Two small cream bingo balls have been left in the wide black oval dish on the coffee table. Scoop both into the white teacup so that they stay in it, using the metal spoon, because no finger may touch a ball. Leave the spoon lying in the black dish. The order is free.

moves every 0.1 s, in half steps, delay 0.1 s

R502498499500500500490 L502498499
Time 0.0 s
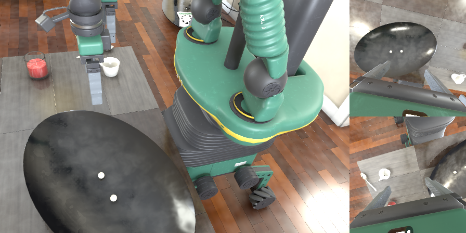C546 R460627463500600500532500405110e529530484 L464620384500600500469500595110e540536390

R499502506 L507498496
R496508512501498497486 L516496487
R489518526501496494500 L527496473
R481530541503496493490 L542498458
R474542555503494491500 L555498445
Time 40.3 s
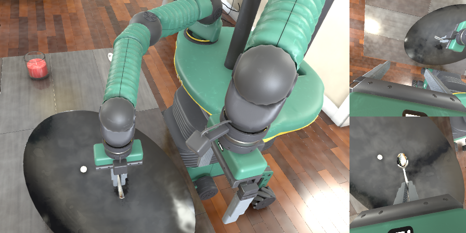C546 R483676351498600503596501528009e492601427 L534620317500600500469500595110e567530385

R504500495497464499500
R504500495497464499500
R502498496497464499500
R502498499497464499500
R501498502498462497500
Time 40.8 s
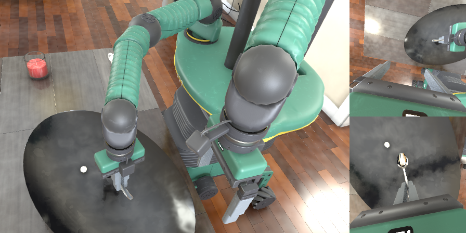C546 R484677349499600500581501559009e492602427 L534620317500600500469500595110e567529385

R500500507498462497500
R500500512498464497500
R501500521499464498500e478506521
R501498528499464498500
R501500535498464497500
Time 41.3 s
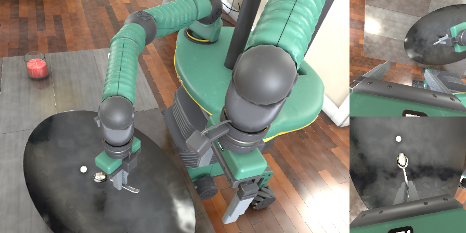C546 R484677350501600498559501581009e488603431 L534620317500600500469500595110e567530385

R500498540499462496500
R498500542499464496500
R497498540501466497500
R497498535501468497500
R496498531501474497500e482510524
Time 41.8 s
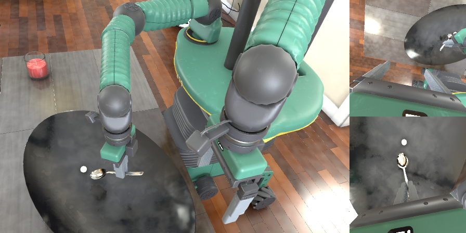C546 R484678361505600497525501597009e479602441 L534620317500600500469500595110e567530385

R497498521501482497500e488512518
R499498513500488500500e494506509
R500498507e499496503
R501498504e500500500
Re500504500
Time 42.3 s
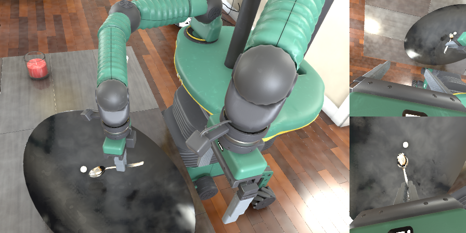C546 R483679366506600498510501600009e476602445 L534620317500600500469500595110e567529385

hold
hold
R499502510
R498508518
R493516526
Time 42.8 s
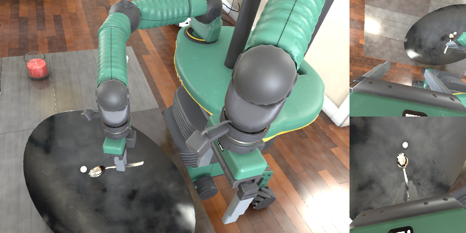C546 R483679366506600499510501600009e475603445 L534620317500600500469500595110e567529385

R492522529
R494522523
R494518513
R487512506
R481506503
